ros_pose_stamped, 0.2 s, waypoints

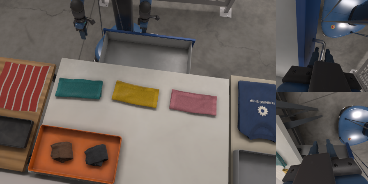R 311 -176 858, 27 0 -96, -96 0 -27, 30. L 159 216 769, 9 0 -100, -100 0 -9, 24. Base. Camera 1047 318 2039, -31 -6 -95, -15 99 -1
right_pose: {position: {x: 0.3113, y: -0.1758, z: 0.8583}, orientation: {x: -0.700, y: 0.701, z: -0.095, w: 0.099}}
right_gripper: {position: 0.0299}
left_pose: {position: {x: 0.1595, y: 0.2157, z: 0.7690}, orientation: {x: -0.708, y: 0.705, z: -0.030, w: 0.031}}
left_gripper: {position: 0.0237}
base: {forward: 0.0000, left: 0.0000, turn_left: 0.000}

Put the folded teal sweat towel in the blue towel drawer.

right_pose: {position: {x: 0.3113, y: -0.1758, z: 0.8803}, orientation: {x: -0.700, y: 0.701, z: -0.095, w: 0.099}}
left_pose: {position: {x: 0.1595, y: 0.2157, z: 0.7910}, orientation: {x: -0.709, y: 0.704, z: -0.032, w: 0.032}}
base: {forward: 0.0006, left: -0.0002, turn_left: 0.000}
